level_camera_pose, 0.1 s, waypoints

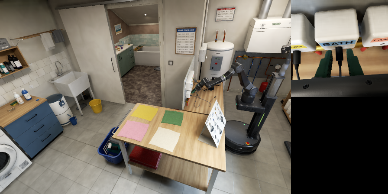R 532 1072 1622, -57 79 23, 39 0 92, 27. Base. Camera 1252, -5 56 83, 100 9 0
R633768655443579523539500592027 B500500500

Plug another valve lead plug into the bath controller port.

R636765656444579524539500592028
